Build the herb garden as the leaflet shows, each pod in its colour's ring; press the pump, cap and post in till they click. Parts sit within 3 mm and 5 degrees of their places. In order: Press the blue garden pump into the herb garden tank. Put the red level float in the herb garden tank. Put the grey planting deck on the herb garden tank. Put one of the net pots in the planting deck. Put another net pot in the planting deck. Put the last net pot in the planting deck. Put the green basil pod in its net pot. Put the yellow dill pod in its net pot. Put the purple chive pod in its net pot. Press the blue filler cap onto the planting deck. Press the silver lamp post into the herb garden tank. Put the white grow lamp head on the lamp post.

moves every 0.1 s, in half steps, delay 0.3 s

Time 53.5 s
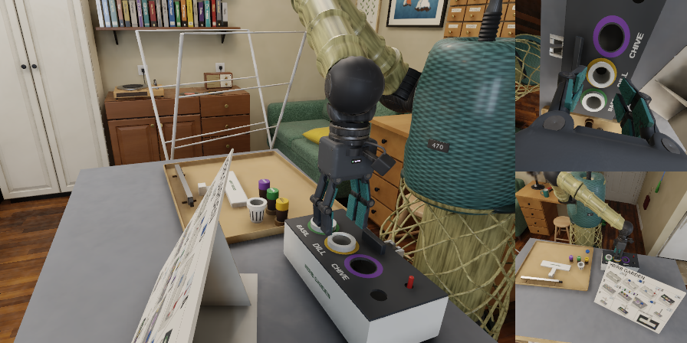C523 R535577388500600500404500473057e534474501

R446508582500524500500e483490571
R445516584501524498500e479498570
R445520584503524500503e483498566
R446522582502522501500e486498561
R448526579502522501500e488502560
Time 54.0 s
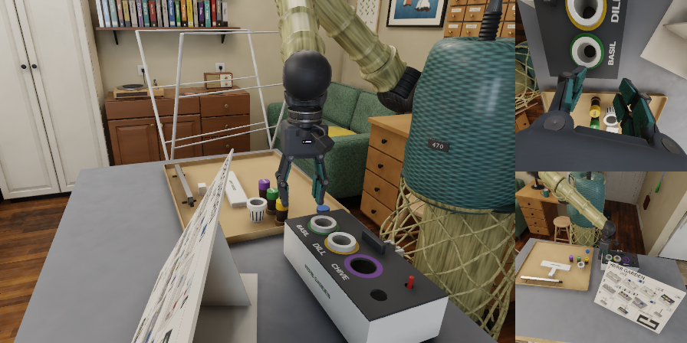C523 R519579411500600499400500496057e528470522

R448530579500524500500e487504557
R449534575500522500500e488506552
R465528552502514501500e491508534
R483516527503508500500e494506513
R495506509
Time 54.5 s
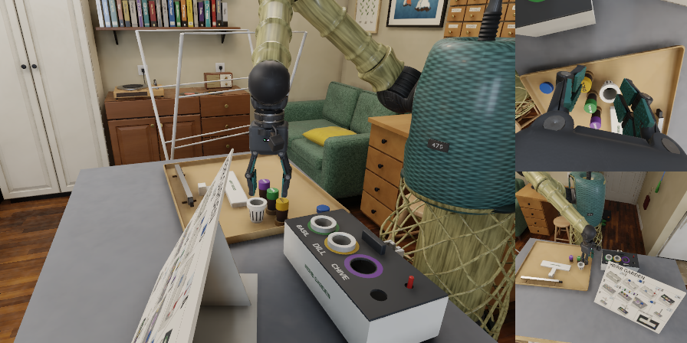C523 R504586433500600499402501518060e524471539

hold
hold
hold
R500514497499502502500
R499528494500502503500
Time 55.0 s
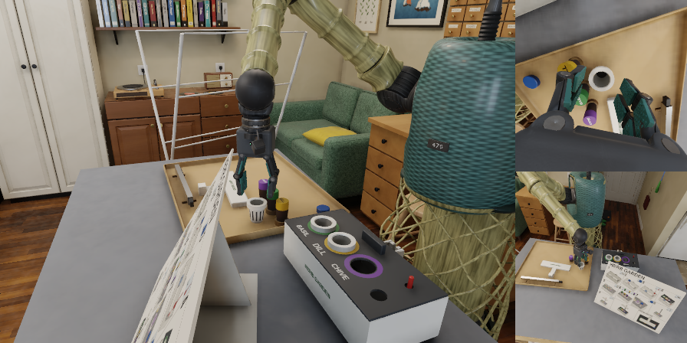C523 R501590439501600500403501523060e524472541

R499534494
R500532497
R500520500
hold
hold
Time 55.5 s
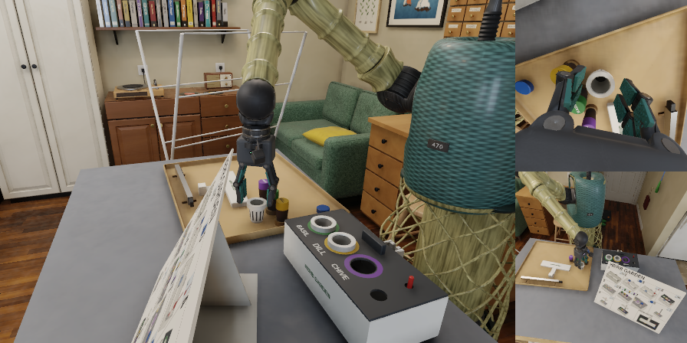C523 R500597438500600501403499524060e523473537

R503498500500500500486
hold
R500500500
hold
hold
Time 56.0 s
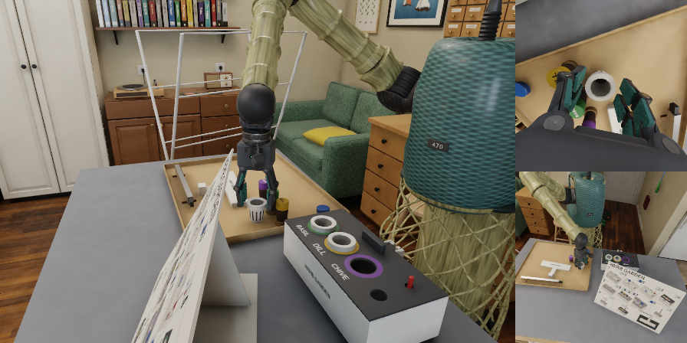C523 R500597438499600500403499524048e523473537

hold
R501468498
R503436497e512480523
R508422491
R514430480
R523438456
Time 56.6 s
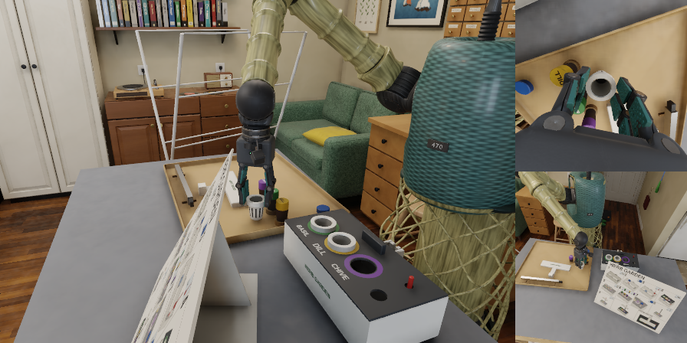C523 R500590438499600500403499524047e524471539

R535444438e520484460
R546450424500498500500
R550458417500496500500
R554466412
R555470411e522496428
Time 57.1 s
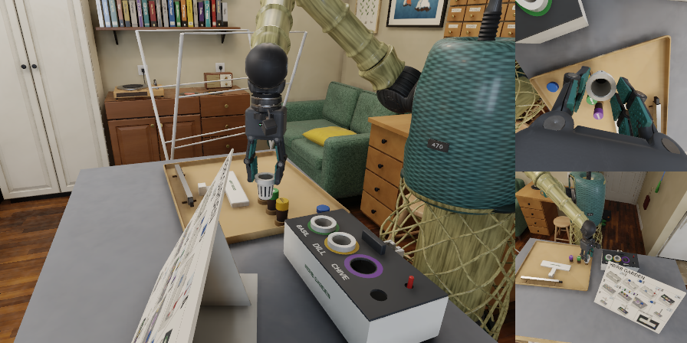C523 R508573425499600500403499524047e530465532

R555476411498498499500e520504428
R555484408e523506424
R556490406500498500500e527508419
R557496405500498500500e529512417
R556506406e529518417
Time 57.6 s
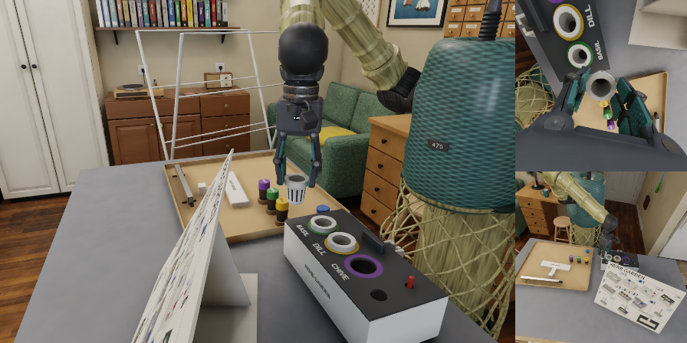C523 R523566401500600500402500522047e537464512

R553512409497496500500e530522419
R555518411e529528417
R552522414e529530423
R538520438
R519512467
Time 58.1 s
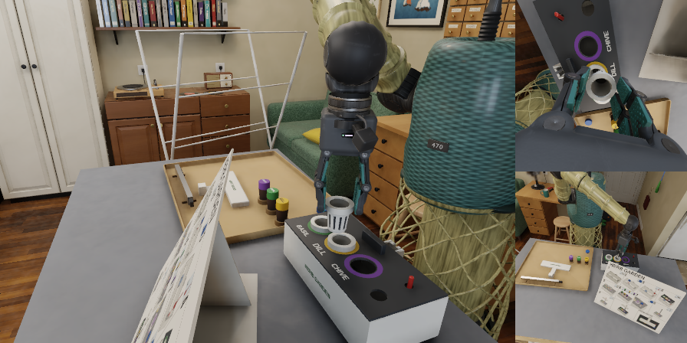C523 R539568375500600500402500519047e546470488

R506502489
R503500500500498500500
R500500500500498500500
hold
hold
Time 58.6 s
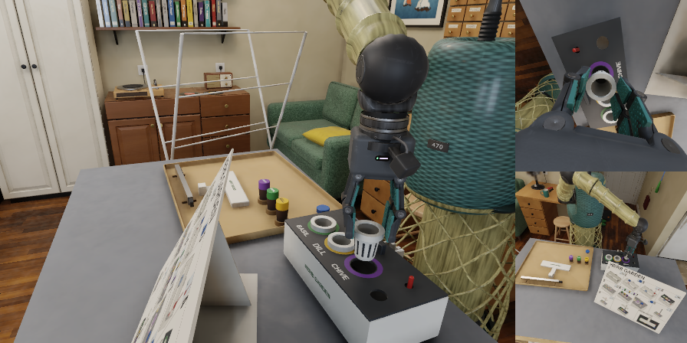C523 R544571366500600500402500519047e550473479

hold
hold
R502500501
hold
hold
hold
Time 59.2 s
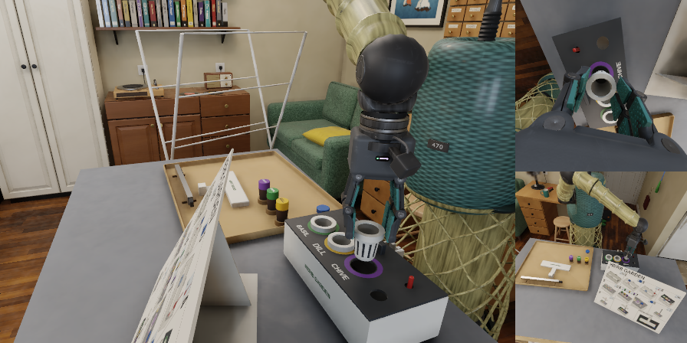C523 R544571366500600500402500518047e549473480

R500520500
R502542501
R502560501
R499564502e487526487
R499550502e486522491
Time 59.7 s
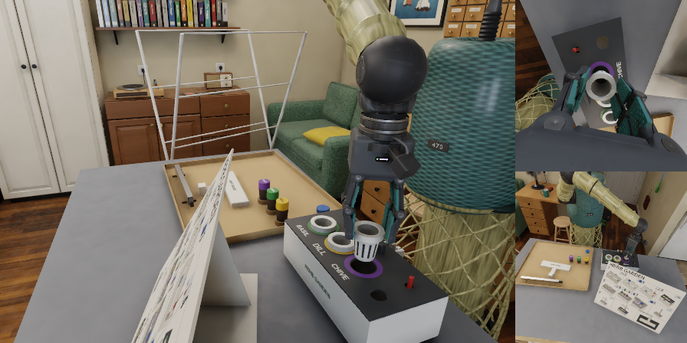C523 R544574366500600500402500518047e549475478

R500530500500500500510
hold
R502502501
hold
hold
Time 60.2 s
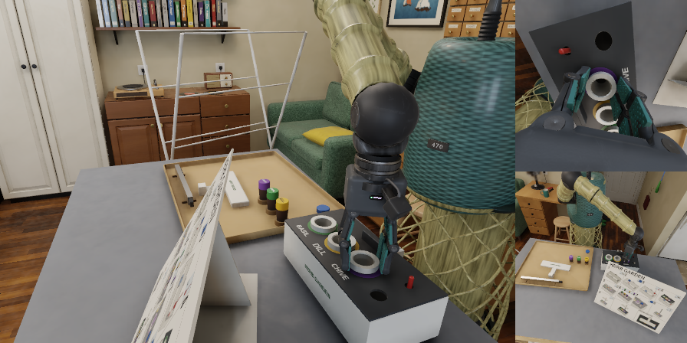C523 R544586366500600500402500518048e547479476

R500500500
hold
hold
hold
hold
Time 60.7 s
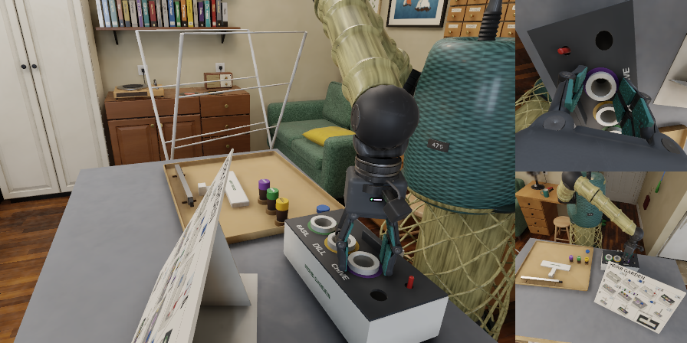C523 R544587366500600500402500518058e547479476

hold
hold
R501500498
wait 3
R498468506
R495442516
R483446546
R472470573500498500500e476466571
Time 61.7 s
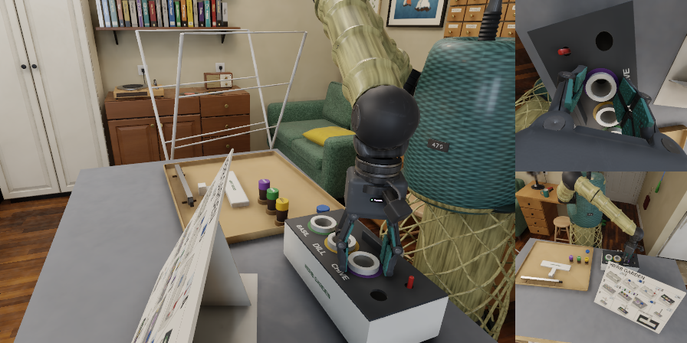C523 R544584366500600500402500518058e547478477

R463484586e467472582
R462490591500498500497e467474584
R464492592500496500497
R464498592
R464504592501498498500
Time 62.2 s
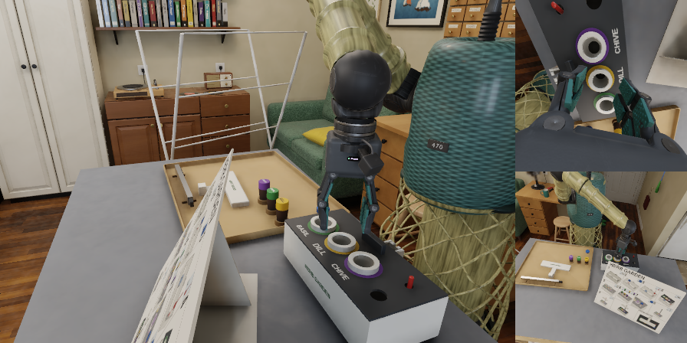C523 R536576385499600499401500517058e542469496

R464508592e474490579
R462510591503498500500e474496577
R464514589503496500500e477498576
R464518589e479498576
R465520587500498500500e481500574
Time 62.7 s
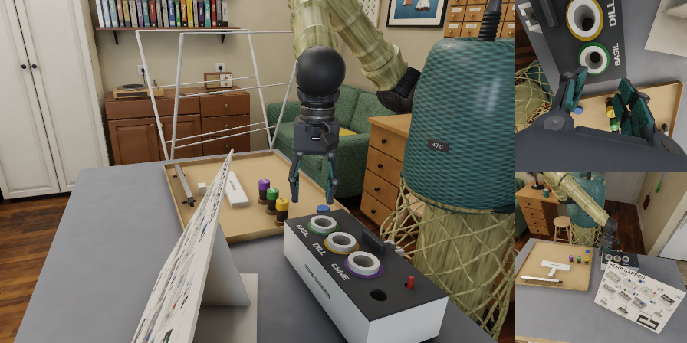C523 R526577411500600499401500515055e535464518

R465526587e482504573
R465530587502498501500e482510570
R466532586
R468532580501498498500
R479524558
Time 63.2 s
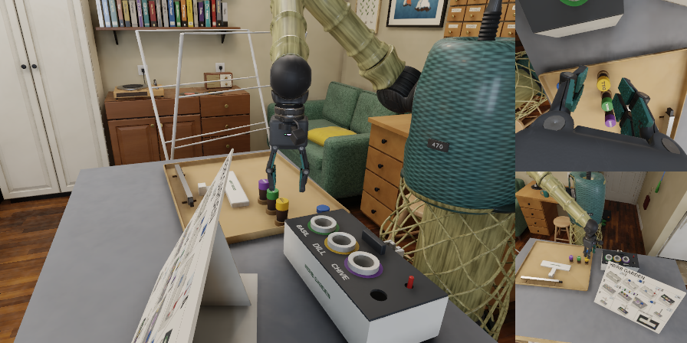C523 R516584435500600499401500512055e529465539

R489514532502498501500
R496506512
hold
hold
hold
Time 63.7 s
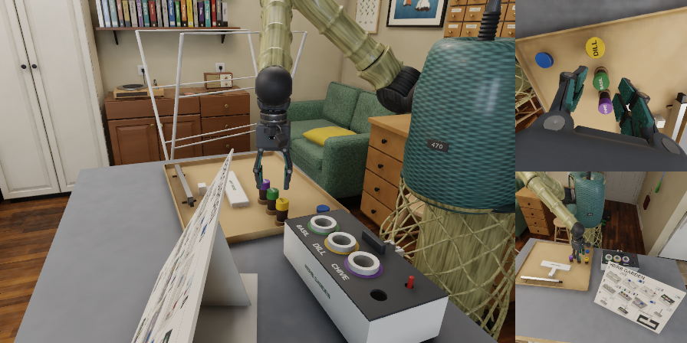C523 R511589449500600500401500511055e527467550

R501510498500502500487
R503522497502502501500e493508487
R500530497
R500528500
R502516501
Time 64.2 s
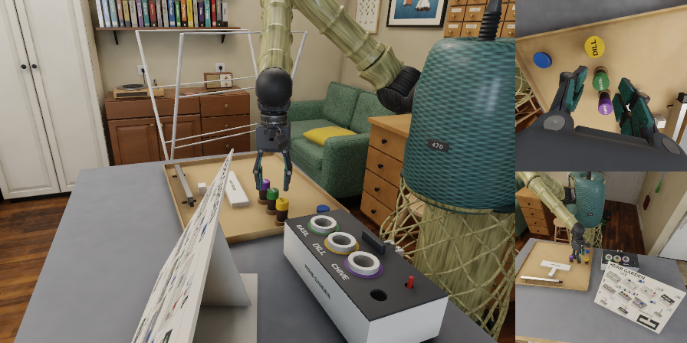C523 R511592449499600500401499512043e526468548

hold
hold
R500500500500500500487
hold
hold
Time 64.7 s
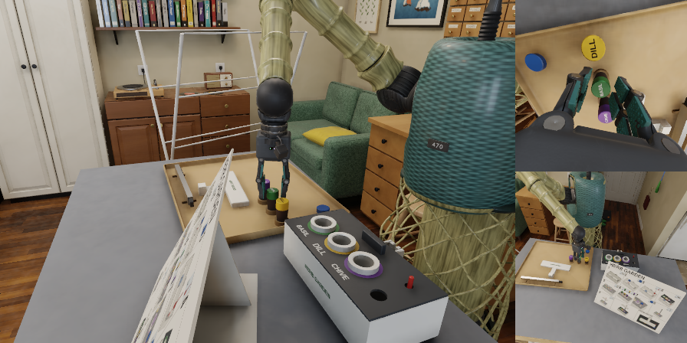C523 R511596448499600501401499512042e525469546

R501500498500500500497
hold
hold
R500500500500500500496
R500500500500500500509
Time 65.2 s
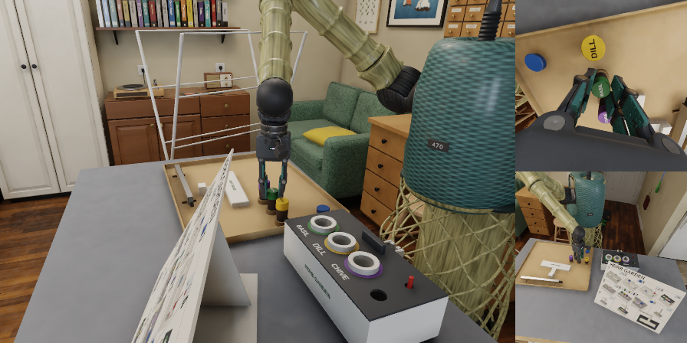C523 R511596448499600501401499512029e525469546

R500500500500502500490
R500500500500500500509
R500500500500500500500
R500500500500500500510
R500500500500500500497
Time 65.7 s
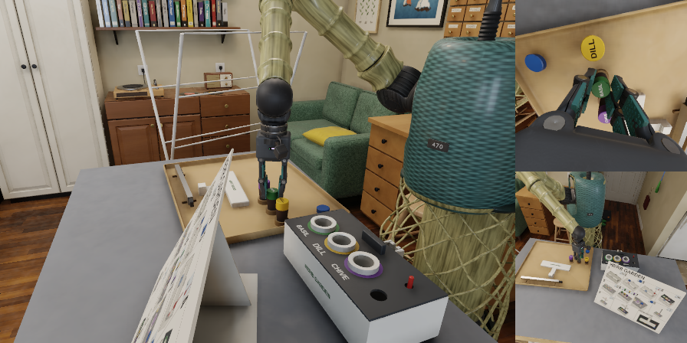C523 R511596448500600501401499512028e525469546

R501498498500500500490
hold
hold
R500500500
hold
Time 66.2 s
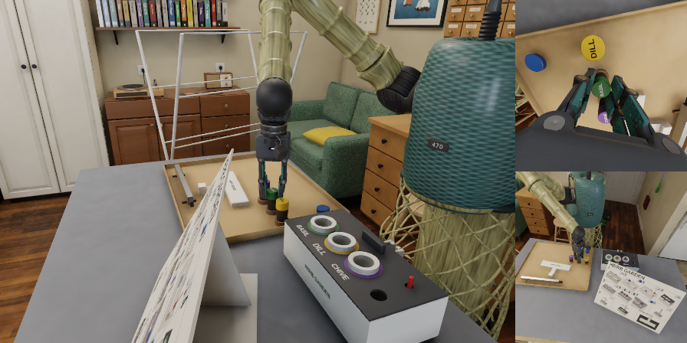C523 R511596448500600501401500512029e525469546

hold
R501468498
R501436498
R505426494e518478522
R508432484e517482511
R515440463500498500500e517482488
R524444445e517482467
R532450428500498500500
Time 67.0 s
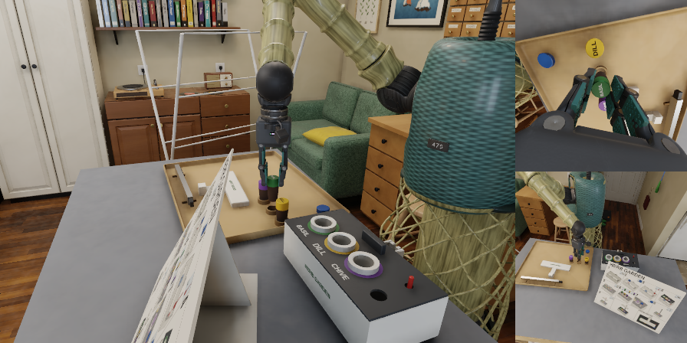C523 R511583447499600500401499512029e529464550

R538460415501496498500
R539470408
R540476404500498500500e516498420
R541482405499496502500e513504420
R540488406497496500500e516506420
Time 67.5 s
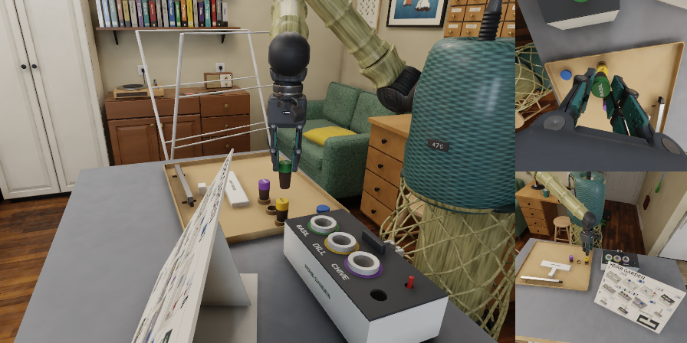C523 R519569429500600501400500509029e535460534

R541496405498496499500e517510416
R540504409e517514419
R528510437e511512445
R514510470
R504504493497500500500
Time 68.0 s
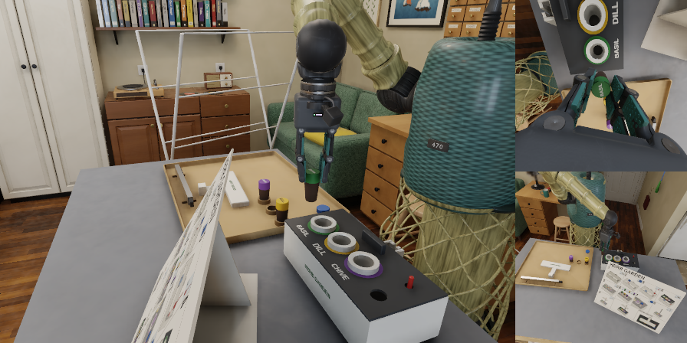C523 R531566403500600501400500506029e539462511

R500502500
hold
hold
hold
R499510502
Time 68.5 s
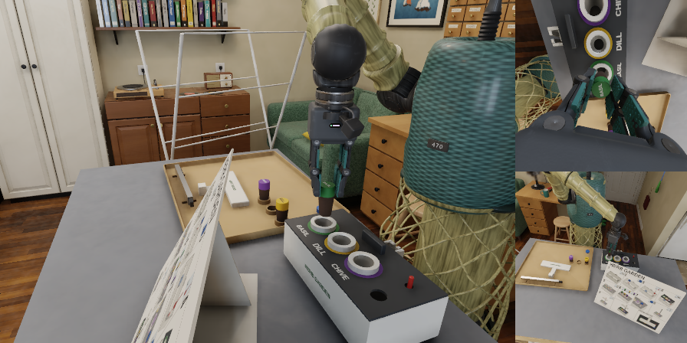C523 R533568397500600500400500506029e540463507

R499522502
R500534500
R502542501
R502546501
R500544500e488518490
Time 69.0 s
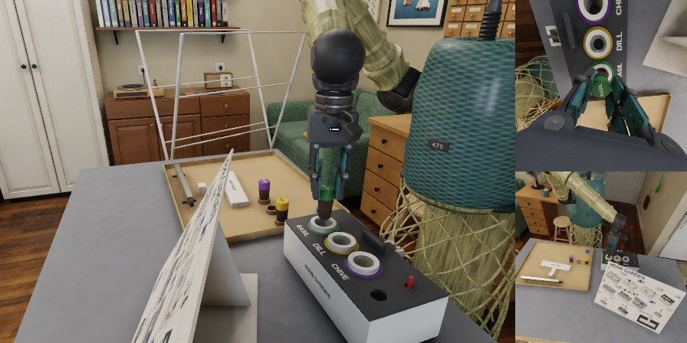C523 R533571397500600500400500506029e539465506

R500536500
R500526500
R502512501
hold
hold
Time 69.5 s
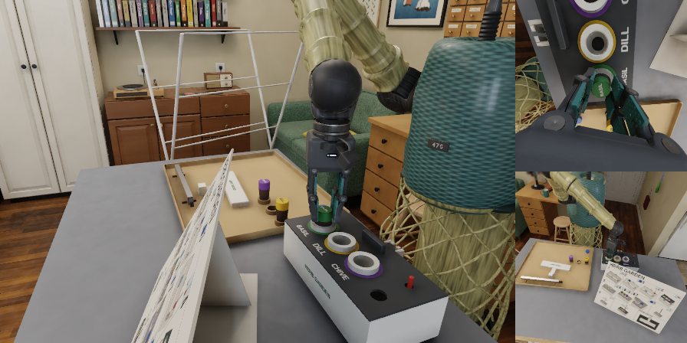C523 R533583397500600500400500506029e537469503

hold
R500502497
R501504496498500499510
hold
hold
hold
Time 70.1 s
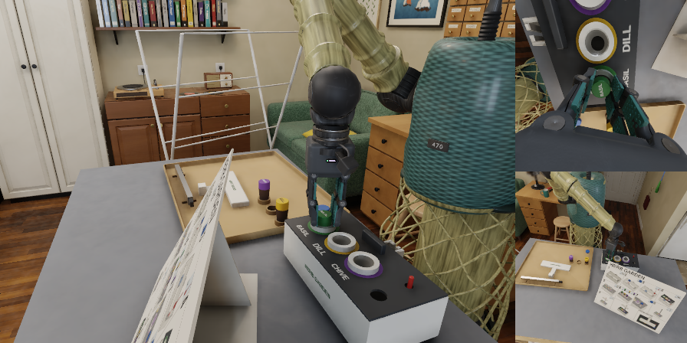C523 R533584397500600500400500506029e537469503

R500500500
hold
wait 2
R498470506
R493444518499500502504
R481448546499502502500e499474556
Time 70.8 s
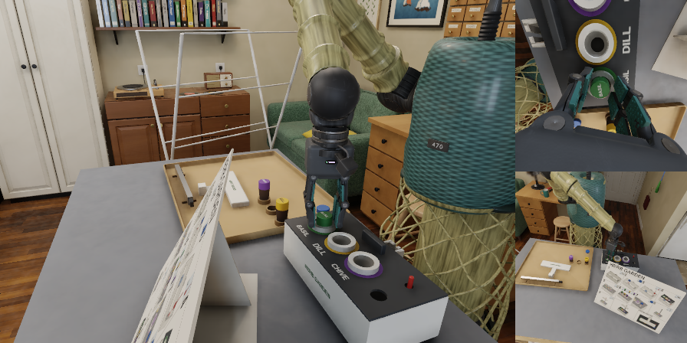C523 R533584396501600499400501506039e536469503

R469474573502502501504e486484571
R461498582501502498500
R461512582501502498503
R464524579503504500500
R468536577503504500503e479508558
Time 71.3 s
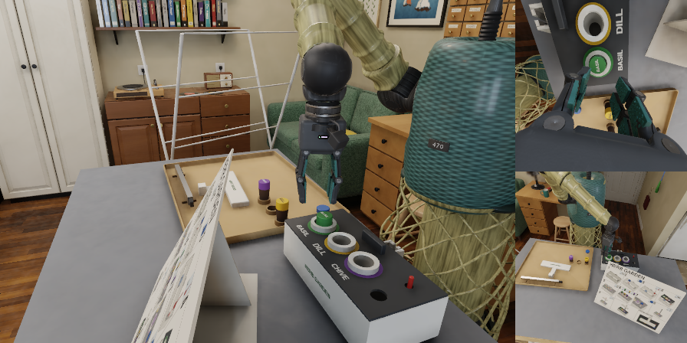C523 R529575406499600499400499507046e536464515

R468548572e474514551
R470552566500502500500e479514542
R481542546e486510527
R491524524e493508512
R496510507
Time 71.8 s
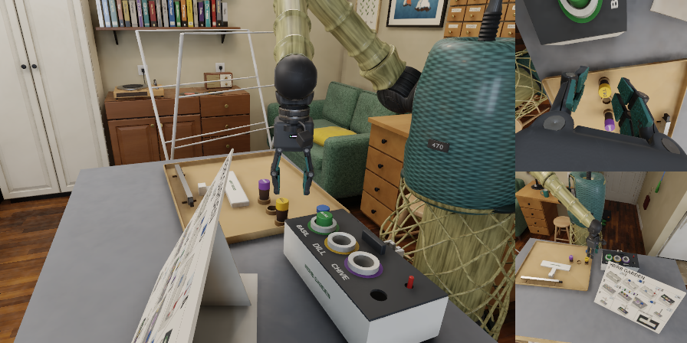C523 R518585430500600500400500510052e529466534

hold
R500500500
hold
R500500500500502500489
R500510500502502501500
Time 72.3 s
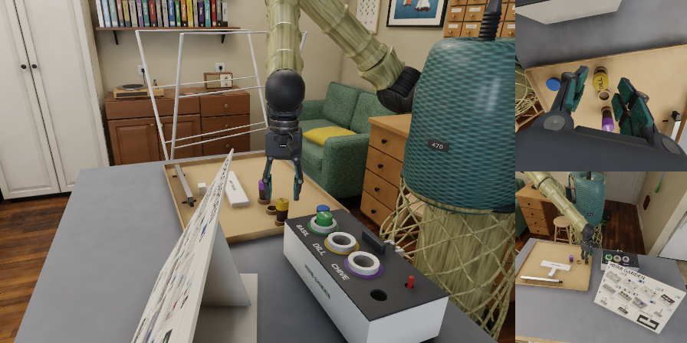C523 R516589434500600500401500510052e528467536

R501520498502502501500
R501528498
R500526500
R502516501
hold
hold
